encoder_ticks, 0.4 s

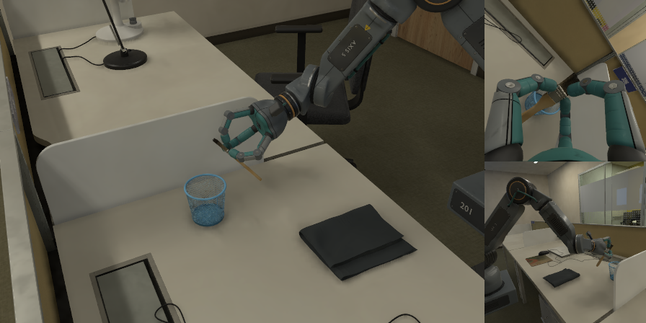R joints 39 39 106 105 58 -90, 672 -289 193, 95 8 -31, 16 -95 26, 22, tips 0 -23 133, 11 6 128, -19 11 133. Torso joints 410. Camera 983 522 758, -33 -75 -57, -91 42 -4
2497,2489,3258,3238,2711,1020,22,0,-23,133,11,6,128,-19,11,133,410

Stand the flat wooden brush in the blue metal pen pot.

2429,2537,3256,3556,2830,682,7,0,-16,129,11,6,128,-13,2,128,410
